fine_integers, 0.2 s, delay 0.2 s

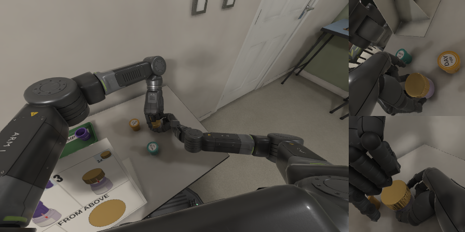R 441 -13 29, 31 79 -53, 93 -36 1, 33, tips 14 12 124, 17 76 126, 6 45 63, -10 43 56, -22 42 51. L 439 1 88, 2 -4 -100, 95 -30 3, 62, tips 15 5 124, 15 -100 125, 6 -43 72, -10 -41 63, -22 -40 56. Base. Camera 89 -18 566, 58 -13 -81, -21 -98 1
44121,-1257,2911,-19364,-13380,-10825,3338,1351,1192,12424,1652,7592,12568,635,4468,6300,-1006,4319,5606,-2208,4223,5075,43901,75,8805,24919,18370,-179,6185,1523,546,12450,1517,-9974,12539,605,-4305,7188,-1026,-4057,6285,-2219,-4037,5585,0,0,0

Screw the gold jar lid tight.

45827,-80,6269,-18655,-14093,-10489,1864,1617,3814,11907,1859,4817,11830,635,4470,6291,-1028,4263,5588,-2156,4180,5105,40673,2037,14371,18829,20410,294,6257,1535,603,12452,1537,-9979,12546,605,-4356,7336,-1031,-4005,6563,-2109,-3993,5917,0,-11,-1
